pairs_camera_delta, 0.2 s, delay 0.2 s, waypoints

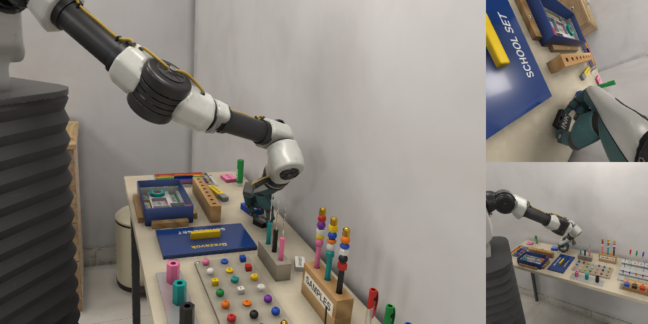R 48 145 1164, 18 86 48, -66 -26 71, 20, tips 15 23 125, 15 71 126, 6 43 74, -10 40 66, -21 39 59. Base. Camera 494, 5 -95 -29

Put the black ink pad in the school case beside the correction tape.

position x=-1 y=-21 z=-4 rotation rx=-0.3 ry=+0.1 rz=-0.6 grip=-15 thumb thumb_x=+1 thumb_y=+13 thumb_z=-2 index index_x=+1 index_y=-13 index_z=-2 middle middle_x=+0 middle_y=+0 middle_z=-5 ring ring_x=+0 ring_y=+0 ring_z=-5 little little_x=+1 little_y=+1 little_z=-4 | base forward=+0 left=+1 turn_left=+0.0
